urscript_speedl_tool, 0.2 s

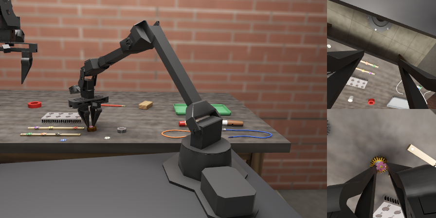R -270 365 980, -2 100 -1, -68 -2 -74, 19. L -429 154 753, -3 100 -6, -97 -4 -23, 66. Camera 392, 1 29 96, 100 -3 0

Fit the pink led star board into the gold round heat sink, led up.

speedl(in_tool([-0.001, 0.000, 0.002, 0.00, 0.00, 0.00]), a=5) # right
rq_move(123) # right
speedl(in_tool([0.000, 0.000, 0.000, 0.00, 0.00, 0.00]), a=5) # left
rq_move(0) # left
